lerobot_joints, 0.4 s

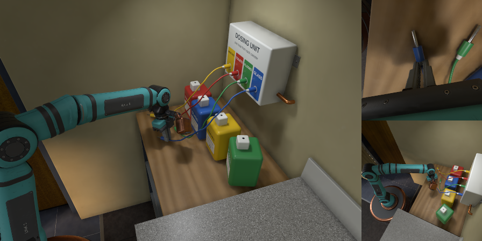R joints -16 9 99 -9 70 85, 728 160 867, 7 -14 -99, 91 42 0, 8. Camera 340 -596 1630, 41 67 -61, 84 -53 -2
{"j1.pos": -16.4, "j2.pos": 9.4, "j3.pos": 98.8, "j4.pos": -9.3, "j5.pos": 70.4, "j6.pos": 84.9, "grip.pos": 7}

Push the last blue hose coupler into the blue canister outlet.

{"j1.pos": -19.9, "j2.pos": 7.2, "j3.pos": 95.8, "j4.pos": -20.8, "j5.pos": 74.5, "j6.pos": 86.6, "grip.pos": 0}
